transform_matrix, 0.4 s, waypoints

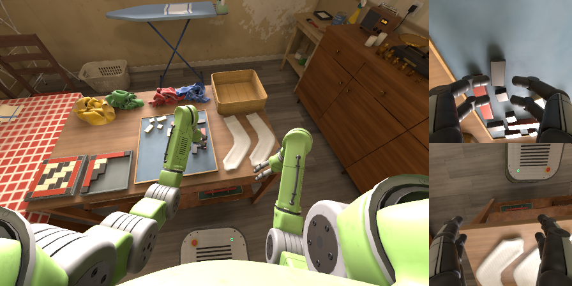R 360 -286 71, 0 0 -100, 0 100 0, 126, tips 18 -74 147, 18 74 147, -18 74 147, -18 -74 147. L 560 65 39, 13 -2 -99, 16 99 1, 33, tips 18 25 130, 18 -25 130, -18 -25 130, -18 25 131. Base. Camera 103 -7 741, 55 -4 -84, -8 -100 0
right matrix: -1.000 0.000 -0.002 0.360 0.000 1.000 0.000 -0.286 0.002 0.000 -1.000 0.071; gripper: 0.126; thumb: 0.018 -0.074 0.147; index: 0.018 0.074 0.147; middle: -0.018 0.074 0.147; ring: -0.018 -0.074 0.147
left matrix: -0.978 0.164 0.131 0.560 0.163 0.986 -0.015 0.065 -0.132 0.006 -0.991 0.039; gripper: 0.033; thumb: 0.018 0.025 0.130; index: 0.018 -0.025 0.130; middle: -0.018 -0.025 0.130; ring: -0.018 0.025 0.131
base: 0.000 0.000 0.000

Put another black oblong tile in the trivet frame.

right matrix: -1.000 0.000 -0.002 0.359 0.000 1.000 0.000 -0.286 0.002 0.000 -1.000 0.071
left matrix: -0.974 0.176 0.141 0.562 0.174 0.984 -0.025 0.058 -0.143 0.000 -0.990 0.036; index: 0.018 -0.024 0.130; ring: -0.018 0.025 0.130
